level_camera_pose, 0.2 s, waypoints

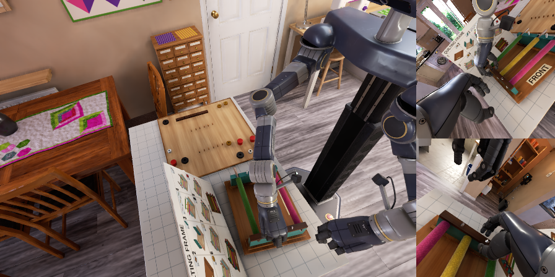R 144 746 205, 0 100 -3, 21 -3 -98, 23, tips 15 28 124, 24 66 126, 6 66 125, -10 40 62, -22 40 56. L 289 663 165, 0 100 0, 100 0 -1, 32, tips 15 -23 124, 23 -70 125, 6 -70 125, -10 -40 66, -22 -39 60. Base. Camera 1715, -8 76 65, 99 10 0
R536686301500600497521497402023t500500500i500500500m500500500r500500500l500500500 L572666291500600500600500499032t500500500i500500500m500500500r500500500l500500500 B500500500

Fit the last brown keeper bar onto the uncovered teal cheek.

Ri500499500r500500504l500500502 Lt501500499r500500499
